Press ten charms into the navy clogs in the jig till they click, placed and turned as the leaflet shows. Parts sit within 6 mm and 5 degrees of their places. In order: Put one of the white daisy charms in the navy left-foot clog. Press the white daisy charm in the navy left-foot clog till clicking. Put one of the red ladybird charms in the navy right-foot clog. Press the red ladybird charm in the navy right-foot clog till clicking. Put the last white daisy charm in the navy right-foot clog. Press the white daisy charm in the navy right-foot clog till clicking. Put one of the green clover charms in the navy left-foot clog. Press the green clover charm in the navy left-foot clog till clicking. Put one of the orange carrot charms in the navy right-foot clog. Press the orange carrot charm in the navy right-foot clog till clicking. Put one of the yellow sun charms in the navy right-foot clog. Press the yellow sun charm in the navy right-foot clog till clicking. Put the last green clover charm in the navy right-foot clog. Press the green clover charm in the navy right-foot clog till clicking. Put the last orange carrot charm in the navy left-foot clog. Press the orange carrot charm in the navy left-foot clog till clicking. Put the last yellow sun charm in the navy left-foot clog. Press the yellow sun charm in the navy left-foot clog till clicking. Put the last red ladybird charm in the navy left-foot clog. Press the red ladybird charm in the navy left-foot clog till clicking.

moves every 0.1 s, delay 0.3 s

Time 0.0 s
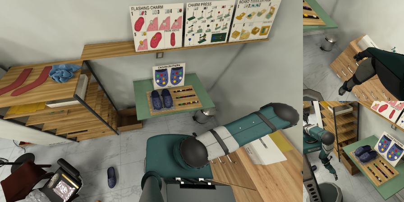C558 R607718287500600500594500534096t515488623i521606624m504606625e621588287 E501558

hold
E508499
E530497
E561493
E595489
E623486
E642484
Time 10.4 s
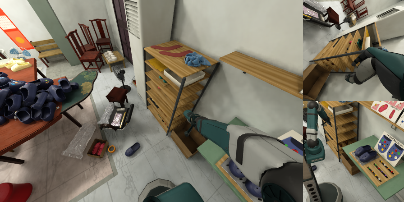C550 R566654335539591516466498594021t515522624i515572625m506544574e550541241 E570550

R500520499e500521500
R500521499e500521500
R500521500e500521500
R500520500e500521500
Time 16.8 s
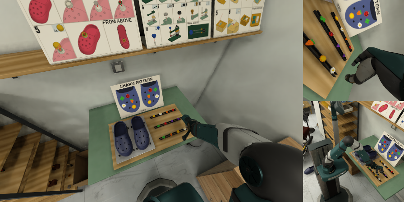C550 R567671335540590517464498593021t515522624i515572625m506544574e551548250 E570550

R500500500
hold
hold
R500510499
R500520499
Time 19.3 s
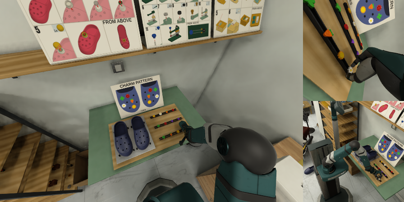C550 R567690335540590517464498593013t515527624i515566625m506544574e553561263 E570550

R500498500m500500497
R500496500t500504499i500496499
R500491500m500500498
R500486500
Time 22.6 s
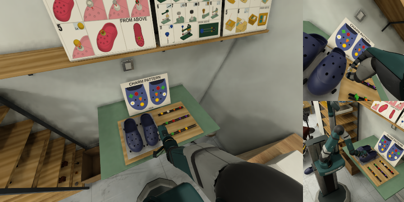C550 R513663316488593533486465593011t515528624i515563626m506544571e534542242 E570550

hold
R502510502
R502519504
R501518504
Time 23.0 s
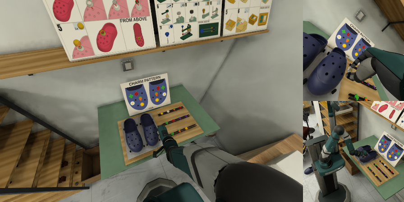C550 R513663316488593533486465593011t515528624i515563626m506544571e534542242 E570550

R499511502
R498506500
R498503501
R500502501
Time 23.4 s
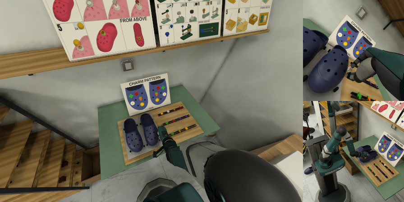C550 R513669317488594533486465593011t515528624i515563626m506544571e533546247 E570550

hold
hold
hold
hold
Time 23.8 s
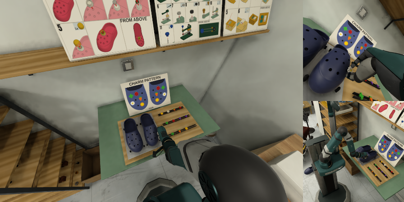C550 R513671318488594533486465593011t515528624i515563626m506544571e532548249 E570550

R499500500
R499501499
R498502500
R498503500
R498504501500500500500
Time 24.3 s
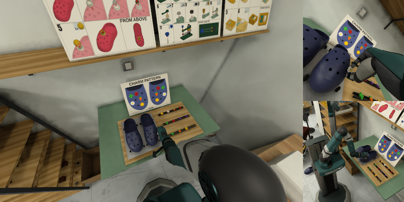C550 R513671318488593533486465593011t515528624i515563626m506544571e532548249 E570550

R497504501
hold
R499501500500500500500
hold
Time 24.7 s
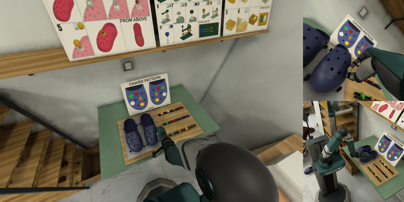C550 R512672318488593533486465593011t515528624i515563626m506544571e532549250 E570550

hold
Rt500503500
Rt500501500i500499500
Rt500499500i500501500
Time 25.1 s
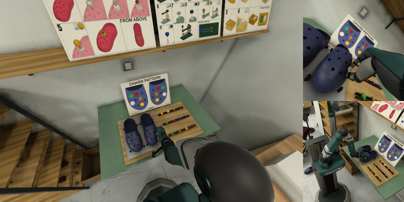C550 R511673318488593533486465593011t515528624i515563626m506544571e531549251 E570550

Rt500497500i500503500
Rt500496500i500504500
hold
Rt500499500i500503500m500500501
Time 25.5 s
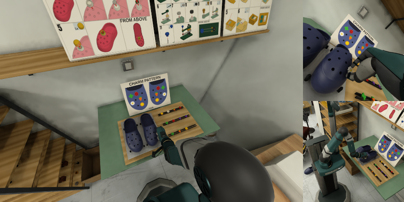C550 R511673318487593533486465593012t515527625i515564626m506544571e531549251 E570550

Rm500500502
hold
R501498499m500500502
R502496499
R504494498500501500500
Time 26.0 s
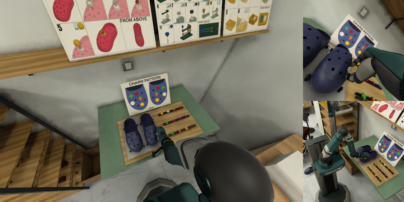C550 R511673318488593533486465593017t515524625i515569626m506544572e531549251 E570550

R505494498m500500501
R503496499
R501498499
hold
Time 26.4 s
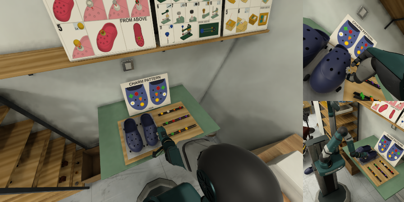C550 R513671318488593533486465593017t515524625i515569626m506544574e532548250 E570550

hold
hold
R502504490
R504507481
R503506486
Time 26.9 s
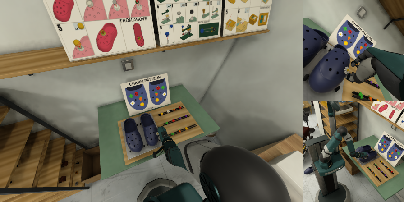C550 R513670317488593533487465593017t515524625i515569626m506544574e532547249 E570550

R500503495
R499502500
R498503500
R497508500
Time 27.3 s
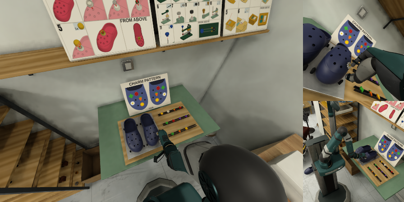C550 R514673313488593534487465593017t515524625i515569626m506544574e532548249 E570550

R496513500500499500500
R496513500i500499500
R498510501
R500500501497500500500i501496500
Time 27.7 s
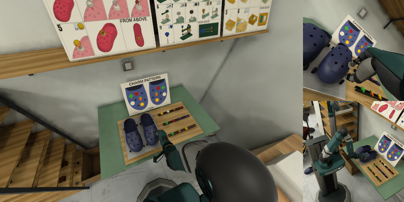C550 R513674313487593534486464592018t515524625i515570626m506544574e531549251 E570550

R505490503497501499500
R512486512498503498500i501496500
R520487522499504497500i500499500
R526493534498503493500i500501500
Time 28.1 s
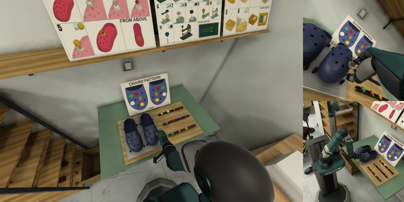C550 R513674312487593534487464592018t515524625i515570626m507544574e531549251 E570550

R530497542497501490500
R531499544497500489500
R531500544497499489500
R531501545496498489500
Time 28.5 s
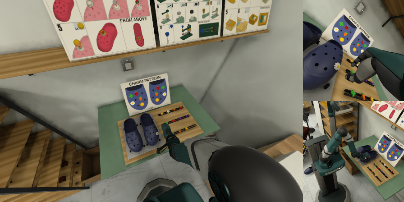C550 R522670324495595532488468594017t515524625i515568626m506544574e536547248 E570550

R531502545496498489500
R531502545497497489500
R531503545497497490500
R531504545496497490500
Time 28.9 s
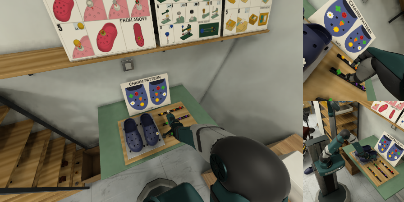C550 R535670343510596527481475595017t515524625i515569626m506544574e540551254 E570550

R531505544496496490500
R530505544496495490500
R530505545496495491500
R529506544496495491500
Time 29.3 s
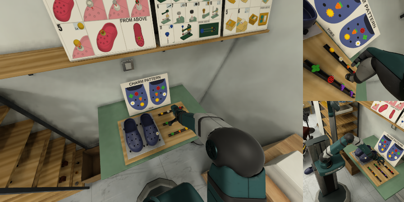C550 R549672362523595521474485595017t515524625i515569626m506544574e545559262 E570550

R527506540496495492500
R522506532498497495500
R515505522500500498500
R508503511
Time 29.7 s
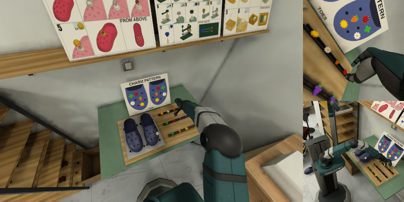C550 R561674380534592517465496594017t515524625i515569626m506544574e550573272 E570550

hold
hold
hold
R500509501t500497500i500503500
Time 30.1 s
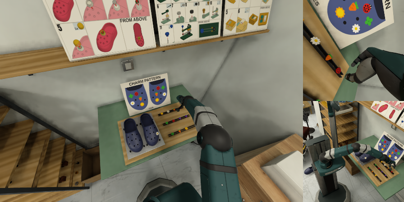C550 R567676388537592516464498593017t515524625i515569626m506544574e552585277 E570550

R500519501
R499526501t500498500
R499526501
R499520500
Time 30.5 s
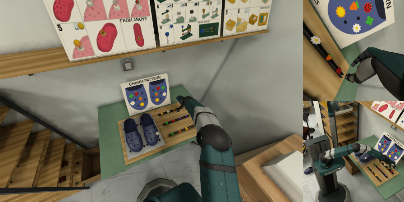C550 R567678389537592516464498593019t515523625i515570626m506544574e553586277 E570550

R500513500
R500506500
R500504499
hold
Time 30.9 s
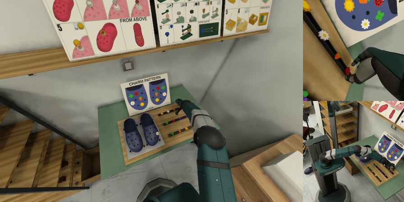C550 R567688389537592516464498593021t515522625i515572626m506544574e553592279 E570550

hold
hold
hold
R500500500
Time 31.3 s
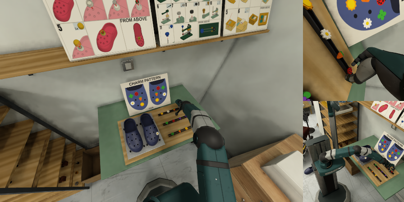C550 R567689389537592516464498593021t515522625i515572626m506544574e553594280 E570550

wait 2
Rt500506500i500494500
hold
Rt500506500i500494500
Rt500505500i500494500
Rt500505500i500494500
Rt500501499i500498499
Rt500503499i500496499m500500499
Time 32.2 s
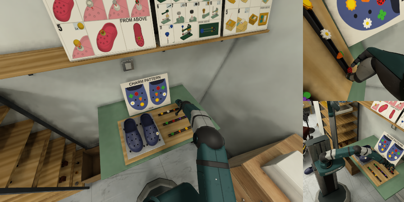C550 R567689389537592516464498593013t515527625i515566626m506544574e553594280 E570550

Rm500500497
R500498500i500497499
R500495500
R500491500
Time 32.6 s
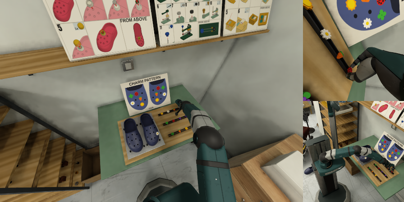C550 R567689389537592516464498593011t515528625i515564626m507544574e553594280 E570550

R500486500
R498481495
R495477486502500501500
R491475475504501501500
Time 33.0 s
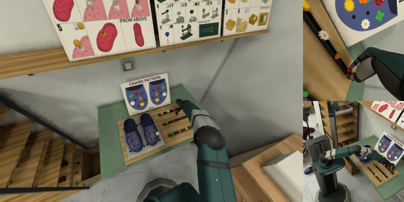C550 R567687389537592516464498593011t515528625i515564625m507544572e553593279 E570550

R487474465506501502500
R484474458508502503500
R483476455508502503500
R483478454508501503500
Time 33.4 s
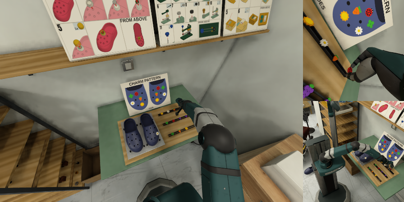C550 R564677382536591520465493593011t515528625i515564625m507544572e552580275 E570550

R483479454508501504500
R483480454508501504500
R483482454508500504500
R484486459506500503500
